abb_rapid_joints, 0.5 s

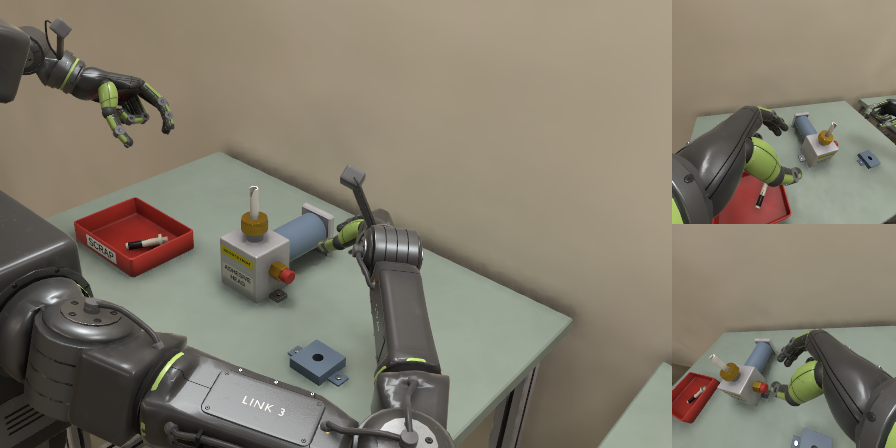R joints 72 70 -67 115 -86 35 -121, 491 -157 178, 0 82 -57, 100 1 0, 32, tips 15 23 124, 23 70 125, 7 70 125, -10 40 66, -21 39 60. L joints 116 82 -97 121 107 -47 53, 433 211 248, 1 -71 -71, -100 3 -4, 62, tips 16 -8 125, 24 -86 126, 7 -85 125, -10 -40 66, -21 -39 59. Torso joints 362. Base. Camera -224 -738 755, 66 54 -51, 65 -76 5
T_ROB_R: MoveAbsJ [71.9,70.1,-67.1,114.8,-86.0,35.1,-120.7], vmax, fine, tool0;
T_ROB_R: g_MoveTo 31.8;
T_ROB_R: Set_thumb [14.7,23.5,124.2];
T_ROB_R: Set_index [23.4,70.3,125.2];
T_ROB_R: Set_middle [6.7,70.2,125.3];
T_ROB_R: Set_ring [-10.0,40.1,66.1];
T_ROB_R: Set_little [-21.5,39.5,59.6];
T_ROB_L: MoveAbsJ [115.7,81.8,-96.7,120.9,106.6,-46.8,52.7], vmax, fine, tool0;
T_ROB_L: g_MoveTo 62.3;
T_ROB_L: Set_thumb [15.6,-8.0,124.6];
T_ROB_L: Set_index [23.5,-85.6,125.6];
T_ROB_L: Set_middle [6.6,-85.0,125.0];
T_ROB_L: Set_ring [-10.1,-40.3,66.1];
T_ROB_L: Set_little [-21.2,-39.1,59.2];
Set_torso [361.5];
Set_base [0.0,0.0,0.0];

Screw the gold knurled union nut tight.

T_ROB_R: MoveAbsJ [71.9,70.0,-67.1,114.8,-86.1,35.1,-120.7], vmax, fine, tool0;
T_ROB_R: g_MoveTo 31.7;
T_ROB_R: Set_thumb [14.8,23.6,124.2];
T_ROB_R: Set_index [23.4,70.4,125.2];
T_ROB_R: Set_middle [6.7,70.4,125.3];
T_ROB_R: Set_ring [-10.0,40.2,65.4];
T_ROB_R: Set_little [-21.0,39.5,59.4];
T_ROB_L: MoveAbsJ [115.5,85.7,-96.5,123.6,103.6,-45.8,60.0], vmax, fine, tool0;
T_ROB_L: Set_thumb [16.0,-7.6,124.6];
T_ROB_L: Set_middle [6.7,-84.7,125.1];
T_ROB_L: Set_ring [-10.1,-40.4,66.1];
T_ROB_L: Set_little [-21.0,-39.0,59.2];
